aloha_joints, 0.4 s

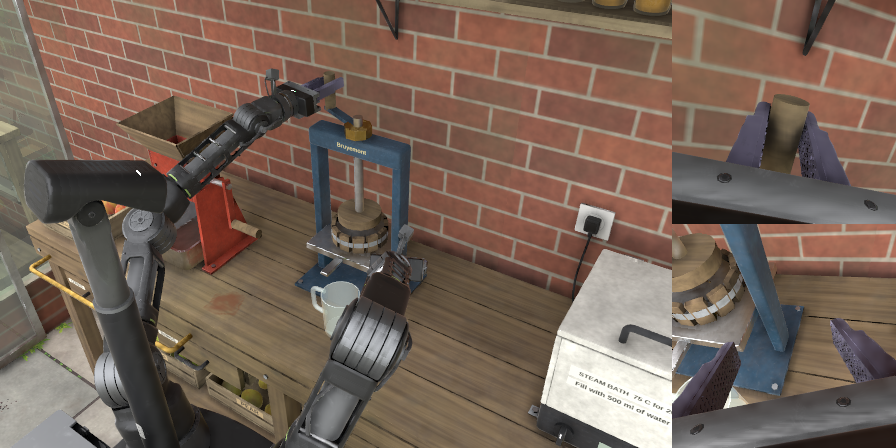R joints -10 12 5 116 108 -7 51, 635 -63 1121, 76 31 -57, 39 -92 1, 87. L joints 33 52 81 52 96 -20 9, 847 266 1419, 98 -20 6, -20 -98 0, 28. Torso joints 580. Camera -348 -608 2038, 65 48 -58, 57 -82 -4
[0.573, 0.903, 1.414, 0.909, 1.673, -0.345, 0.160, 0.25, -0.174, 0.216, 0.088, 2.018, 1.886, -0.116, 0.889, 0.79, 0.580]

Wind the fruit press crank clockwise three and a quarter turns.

[0.297, 0.990, 1.179, 0.682, 1.085, -0.225, 0.750, 0.62, -0.172, 0.214, 0.090, 2.019, 1.888, -0.116, 0.886, 0.79, 0.580]
